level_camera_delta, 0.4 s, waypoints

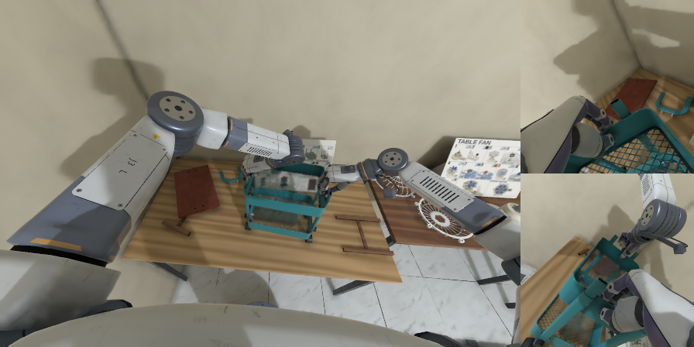R 232 520 362, -24 97 3, -95 -24 20, 0, tips 16 41 124, 26 52 125, 7 52 125, -10 43 56, -22 42 51. L -32 521 449, -15 98 12, 97 18 -19, 0, tips 15 -41 124, 24 -53 125, 8 -53 126, -10 -43 56, -22 -42 51. Base. Head 5 49. Camera 838, 0 76 65, 100 0 0

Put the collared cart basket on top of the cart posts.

R507499480500518500500t504533482i493482491m498485491r499500500l500500500 L524499522500518500500t505466482i495518491m497517490r500500500l500500500 B500500500 E500500
